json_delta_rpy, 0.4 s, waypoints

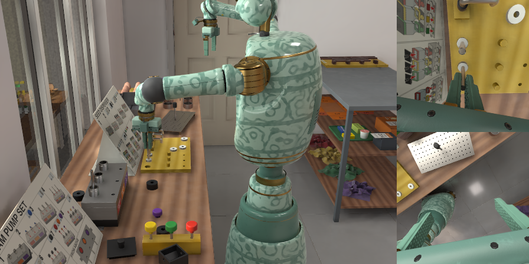R 404 -429 365, 0 0 -100, 0 -100 0, 110. L 496 124 70, 0 0 -100, -99 -11 0, 8. Base. Camera -251 1640 807, 30 -88 -37, -95 -33 0

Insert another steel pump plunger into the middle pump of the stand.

{"right": {"position": {"x": -0.1, "y": 0.1, "z": 0.1}}, "left": {"position": {"x": 7.0, "y": 104.8, "z": 108.5}, "rotation": {"roll": 0.0, "pitch": -0.1, "yaw": 0.0}, "grip": 0.00}, "base": {"forward": 0.1, "left": 0.0, "turn_left": 0.0}}
